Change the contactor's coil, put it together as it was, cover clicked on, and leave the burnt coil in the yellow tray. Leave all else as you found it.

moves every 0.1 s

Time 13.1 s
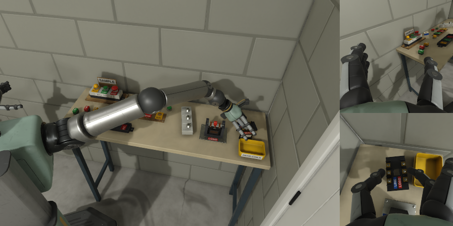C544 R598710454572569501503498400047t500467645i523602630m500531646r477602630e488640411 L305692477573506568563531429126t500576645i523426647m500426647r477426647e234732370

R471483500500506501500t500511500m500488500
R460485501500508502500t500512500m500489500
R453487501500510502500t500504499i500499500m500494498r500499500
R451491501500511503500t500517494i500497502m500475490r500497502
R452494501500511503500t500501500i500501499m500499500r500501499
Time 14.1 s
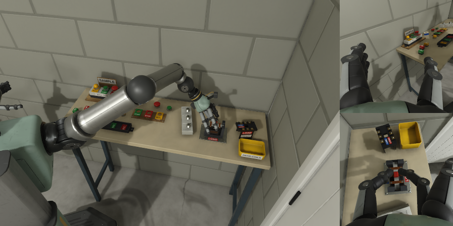C544 R561705455567572482477497403011t500483644i523601630m500512645r477601630e481625408 L305692477573506568563531429126t500576645i523426647m500426647r477426647e234732371

Ri500501499r500501499
Ri500504496r500504496
Ri500504496r500504496
hold
Ri500504496r500504496
Ri500504496r500504496
R499499499
R499500499
R499504500
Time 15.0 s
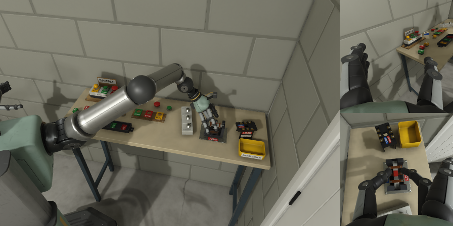C544 R561705455566573482477497403020t500481645i523600632m500518647r477600632e481625408 L304692477573506568563531429126t500576645i523426647m500426647r477426647e234732370

R500509501500501501500t500502500i500503497m500498500r500503497
R500513501t500505500m500495500
R499514500500500500500
R499511499t500505500i500503497m500495500r500503497
R499506498t500505500m500495500
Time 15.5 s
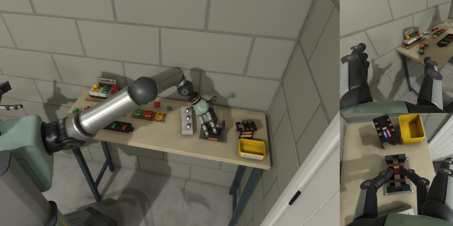C544 R561711456566573481477496403011t500485645i523599632m500514647r477599632e482628410 L305692477573506568563531429126t500576645i523426647m500426647r477426647e234732370

R499503498t500501500m500499500
Rt500505498i500502498m500491496r500502498
Rt500511495i500499500m500482491r500499500
Rt500515493i500496503m500476488r500496503
R500497499i500495504r500495504
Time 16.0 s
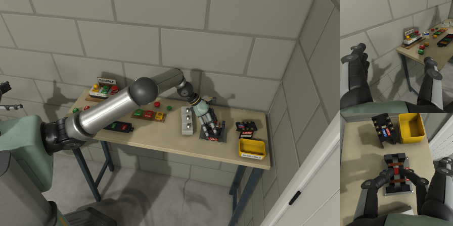C544 R561712455566573481477496403007t500487644i523595636m500512646r477595636e483629410 L305692477573506568563531429126t500576645i523426647m500426647r477426647e234732370

R499489499t500515493i500496503r500496503
R500480499
R500477502500499500500i500498501r500498501
R501479508500497500500
R504488522500493499500i500498501r500498501
